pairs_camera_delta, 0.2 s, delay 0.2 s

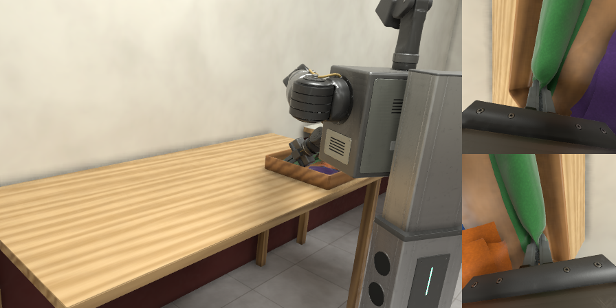R 383 1 1906, -59 45 67, -43 -88 21, 4. L 225 38 1741, -59 45 67, 43 88 -22, 3. Base. Camera 1346, 7 -96 -28

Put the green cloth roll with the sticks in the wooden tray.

R: position x=+3 y=+2 z=-2 rotation rx=-0.5 ry=+0.0 rz=-0.1 grip=-4 | L: position x=+3 y=+2 z=-2 grip=+2 | base forward=+0 left=+0 turn_left=+0.0
